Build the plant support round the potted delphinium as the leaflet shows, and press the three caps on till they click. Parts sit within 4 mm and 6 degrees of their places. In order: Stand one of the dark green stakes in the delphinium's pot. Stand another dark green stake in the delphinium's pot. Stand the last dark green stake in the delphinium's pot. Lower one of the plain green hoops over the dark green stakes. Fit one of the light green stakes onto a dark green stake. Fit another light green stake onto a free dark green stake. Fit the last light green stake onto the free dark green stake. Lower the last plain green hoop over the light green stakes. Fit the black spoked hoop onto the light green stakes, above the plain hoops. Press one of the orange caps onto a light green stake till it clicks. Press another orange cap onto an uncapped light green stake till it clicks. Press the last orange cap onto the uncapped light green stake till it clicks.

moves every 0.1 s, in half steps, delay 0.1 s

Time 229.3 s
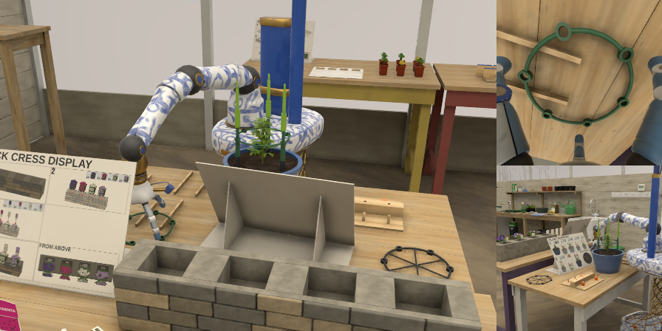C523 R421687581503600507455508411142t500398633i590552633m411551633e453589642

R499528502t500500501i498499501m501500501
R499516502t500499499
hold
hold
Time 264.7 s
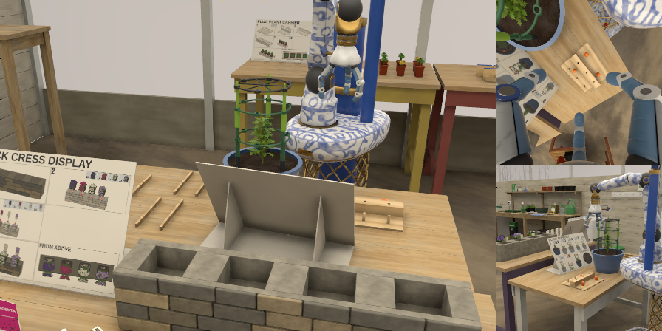C523 R575601623500600500599500513091t500439647i543525646m456525647e567522702

R519608512499488497500t500510500i490494500m510494500
R514610512498490499500t500510500i490494500m510494500
R511608511498492499500t500509500i491495500m510495500
R508610507498492499500t500511500i496497500m504498500
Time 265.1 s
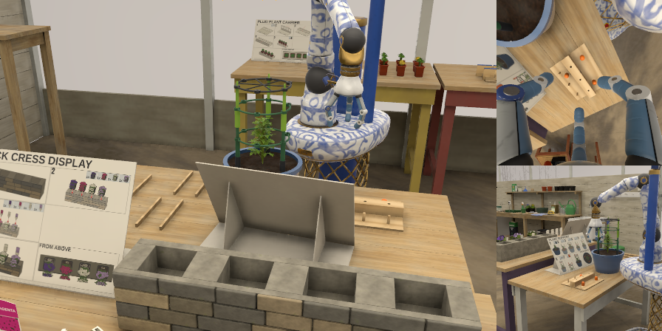C523 R579624626500600501598499522066t500451647i532518647m468518647e564523695

R506610507t500512500i497498500m504498500
R505610504t500512500i498499500
R503610503t500501499i497498499m503498499
R501610503t500505499i491495498m509495498
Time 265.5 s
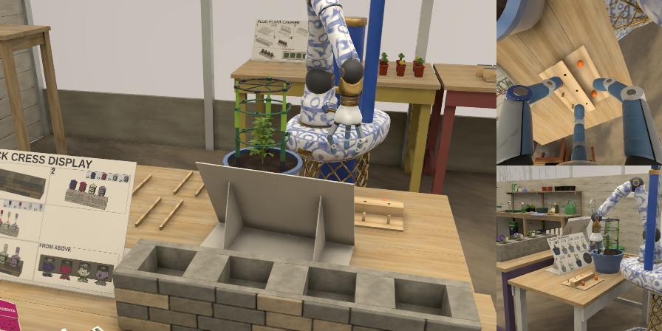C523 R580648627501600501597499525050t500464647i527516646m473516647e559529680

R501606503t500504500i500500501m500499500
R500594500t500507499i496498499m504497499
R499578497t500501500i504502501m496502501
R498562499t500501500
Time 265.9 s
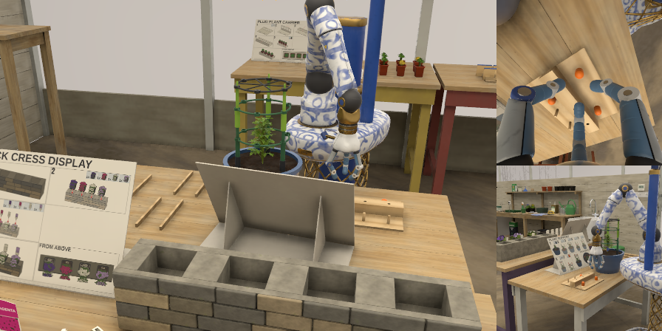C523 R580669628501600501597499525041t500469646i524514646m476513646e559538665

R498546499
R498524499
R498508499
R500500500
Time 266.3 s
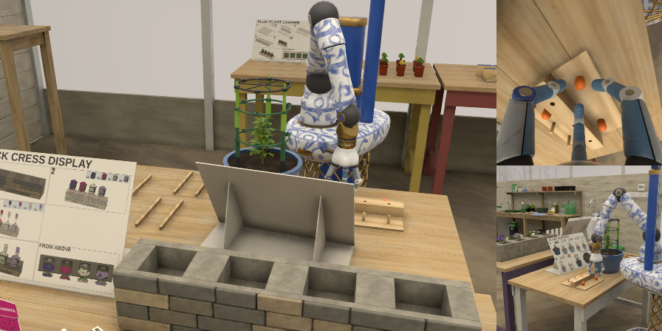C523 R580678628501600500597499525045t500469646i526515646m473515646e561542660

R500498500500498500500
hold
hold
R502508501t500502500i498499500m502499500
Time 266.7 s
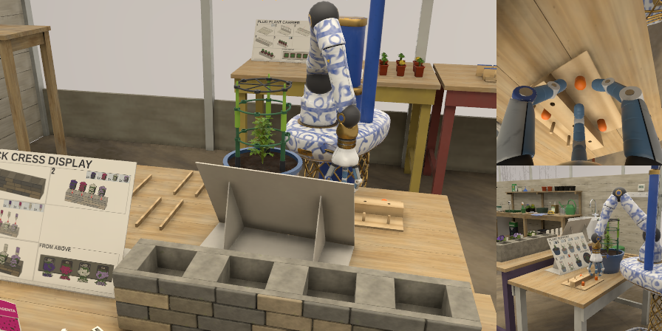C523 R580677628501600500597499526045t500469646i527515646m473515646e560542660

R502518501501500498500t500504500i496498500m504498500
R502528501t500504500
R500532500t500504500i496498500m504498500
R501528498t500504500i496498500m504498500
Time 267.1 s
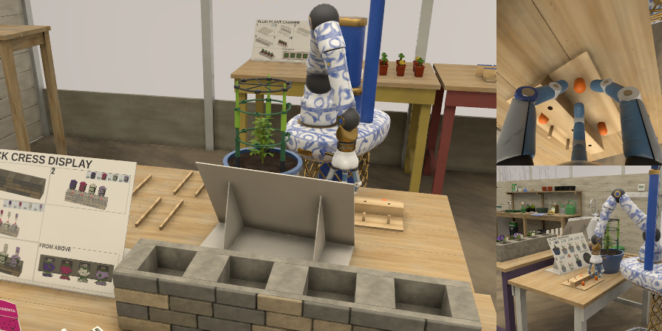C523 R581682628502600501597498526038t500473646i523513646m477513646e561545656

R500522500t500504500i496498500m504498500
Rt500504500i496498500m504498500
Rt500504500i496498500m504498500
Rt500504500i496498500m504498500
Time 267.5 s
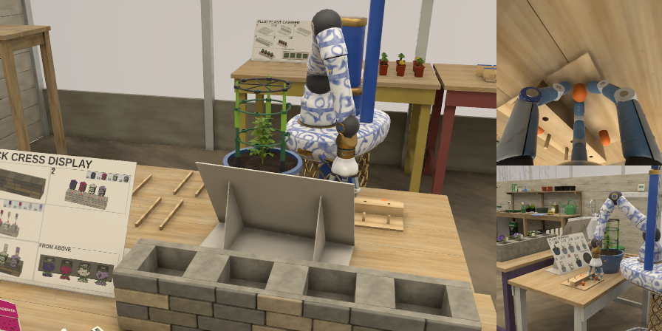C523 R581686628502600501597498526029t500477646i520511646m480511646e563547654

R498500499t500504500i496498500m504498500
Rt500504500i496497500m504498500
Rt500504500i496497500m504497500
R500496500t500499500i500499500m504497500
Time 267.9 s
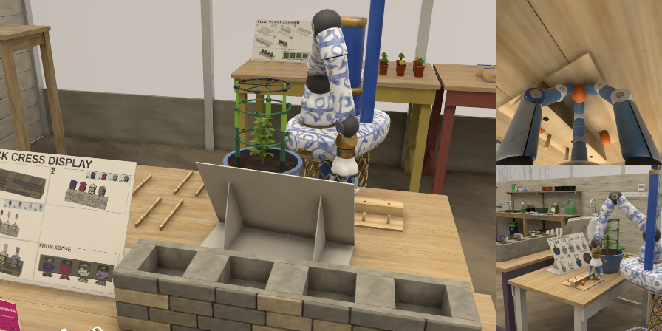C523 R581686628501600501597498526020t500482646i516509647m485509647e562547654

R500482500i501500500m504497500
R499464502t500504498i495497497m504498497
R499444502t500510496i488493494m508496495
R499428502502500501500t500512495i485492492m510494493
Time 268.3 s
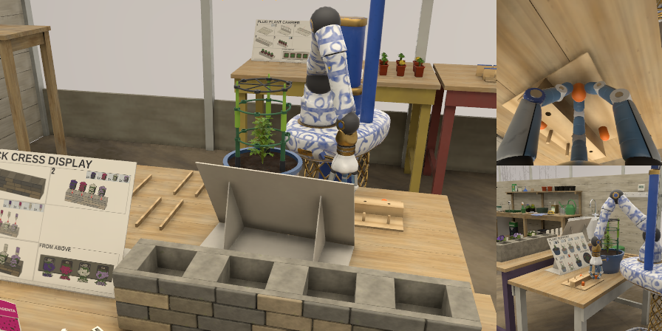C523 R581680628501600500597499526017t500482646i515509647m488507646e560543659

R497410503t500512495i485491492m512493493
R496398505t500513494i485490491m514492492
R494390504i485489491
R491388505500502500500t500513494
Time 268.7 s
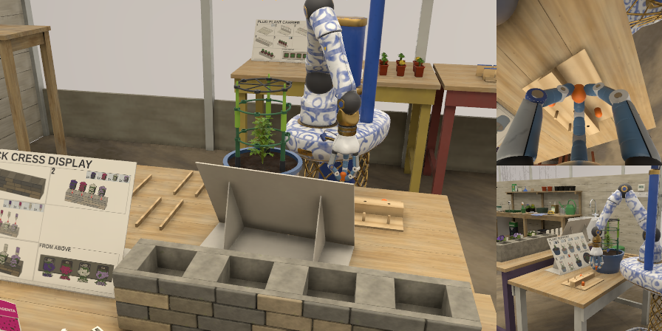C523 R580661629501600501597499525015t500483646i513509646m488507646e557532675

R489390506502504501500
R486390507503504499500
R482390506503504499500
R479390509
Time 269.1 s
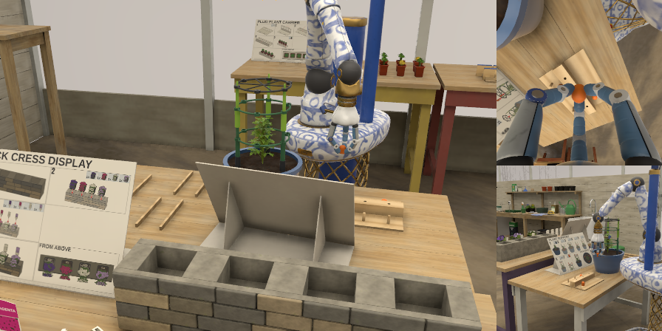C523 R577637630501600500597499523015t500483646i513509646m488507646e562524694

R477390510503504499500
R472392510503506499500
R465394512502506501500
R459396511502506501500i486488491
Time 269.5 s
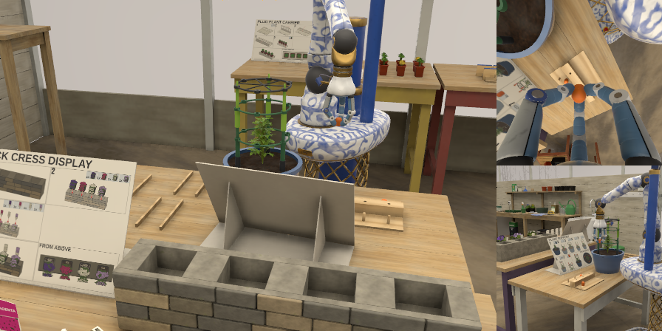C523 R573617631501600500598499520015t500483646i513509646m488507646e569521706

R450398512502506501500
R443402511502508501500
R435410512500510500500
R426416511500510500500
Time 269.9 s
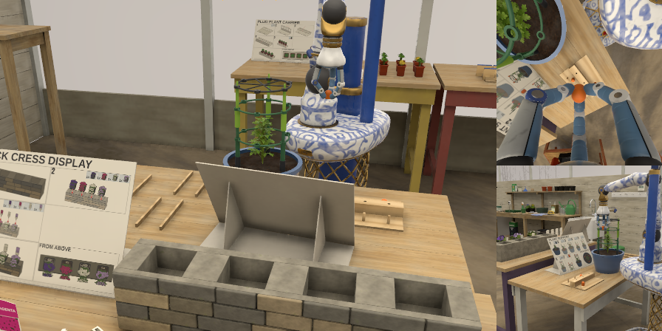C523 R563596634501600500599499515015t500483646i514508646m488507646e575521714

R417424507502510501500
R408432503502512501500
R401442498502512501500
R396452496502514501500
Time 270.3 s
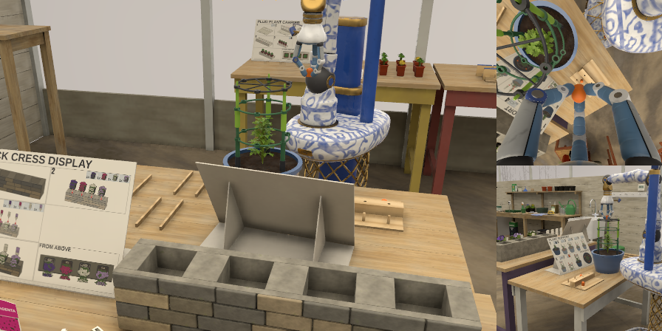C523 R544578636501600500600499506015t500483646i514508646m488507646e571521712

R390464489502514501500
R388474482500514500500
R389484476499514502500i486488491m512491492
R389492470499516502500
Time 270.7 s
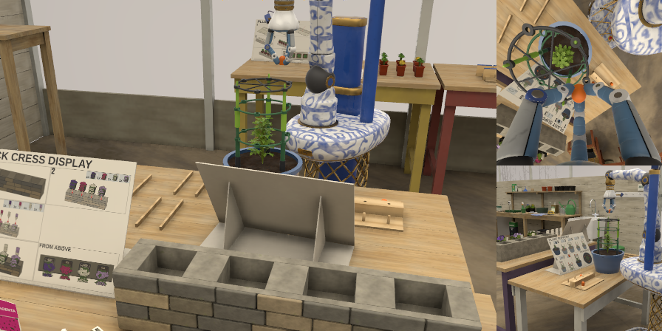C523 R521571634502600500600498497015t500483646i514508646m488507646e558522703

R392502462499516502500
R396512459499514502500
R411524459499512502500
R431532463499512502500
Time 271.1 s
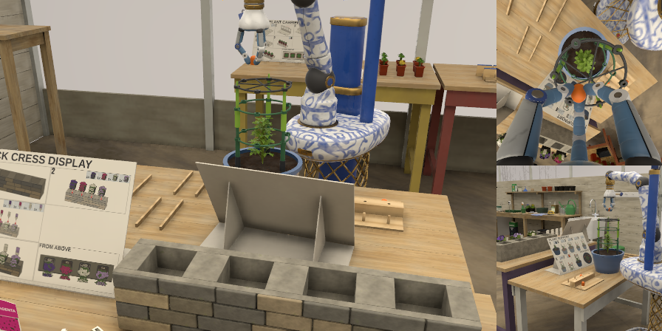C523 R500572627501600500599499486015t500483646i514508646m488507645e542529691

R457536474
R477534486
R493520495
hold
